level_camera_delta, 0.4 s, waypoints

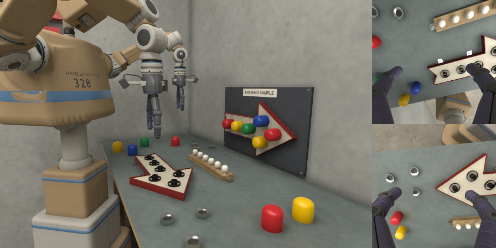R -91 114 620, 0 100 0, -30 0 95, 103, tips 0 -60 146, 0 59 147. L -28 92 1091, 0 100 0, 18 0 -98, 102, tips 0 60 146, 0 -59 147. Base. Camera 351, 0 16 99, 100 0 0

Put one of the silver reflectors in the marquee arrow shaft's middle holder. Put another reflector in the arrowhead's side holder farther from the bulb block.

R528598456500437499473t500511500i500481500 L532561599500452500474t500489500i500518500 B500500500
